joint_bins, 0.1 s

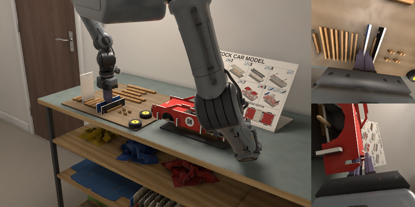R joints 4 24 -44 66 -10 41 104, 444 -64 97, 60 80 0, 0 0 100, 14. L joints -40 80 -26 102 -25 -18 -68, 137 507 44, 0 0 -100, 40 -92 0, 4. Torso joints 750. Base. Camera -360 -893 610, 44 82 -37, 88 -47 0

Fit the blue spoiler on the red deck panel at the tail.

124 133 130 132 128 130 128 38 120 141 129 137 134 130 138 0 128 128 128 128
